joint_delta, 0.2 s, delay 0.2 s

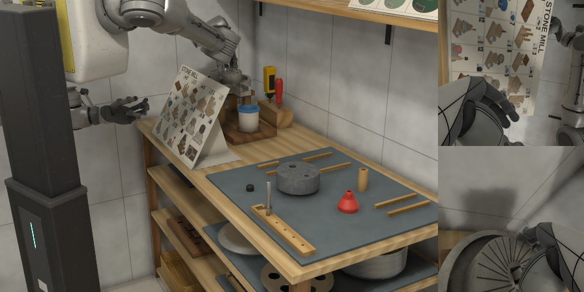R joints 65 6 -60 56 35 -58 41, 784 103 1010, 1 -2 -100, 92 39 0, 104, tips 8 -16 130, 26 123 128, 7 124 130, -12 121 127. L joints -40 16 -16 131 103 -37 40, 301 65 1029, 21 -85 49, -84 11 53, 29, tips 15 -28 134, 26 -73 135, 6 -74 135, -11 -44 71. Torso joints 886. Base. Camera -758 -1212 1520, 70 61 -37, 65 -76 -3

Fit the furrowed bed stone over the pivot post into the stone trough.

R495497498494494508500500t499542503i497473507m499481502r503489503 L500500500499501499498501t500500499i500500500m500500500r500500500 B500500500
